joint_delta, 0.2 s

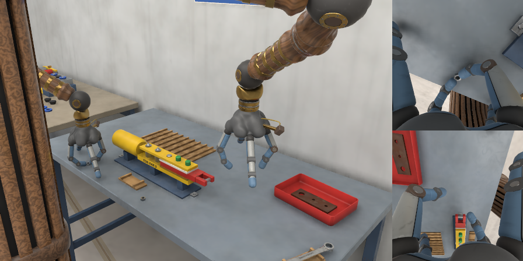R joints 63 85 -129 120 63 -60 -69, 488 -315 201, 0 0 -100, -71 70 0, 79, tips 0 -50 179, 144 0 160, 0 49 179, -144 0 160. L joints 93 62 -146 110 36 -58 -145, 326 386 2, 0 0 -100, 97 -24 0, 14, tips 0 17 163, 146 0 157, 0 -17 163, -146 0 157. Torso joints 634. Base. Camera -339 -927 735, 65 65 -38, 71 -71 0

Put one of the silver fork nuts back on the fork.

R500500500500500500500501t500500500i503500497m500501500r497500497 L500500500500500500500498t500499499i499500501m500502498r502500502 B500500500
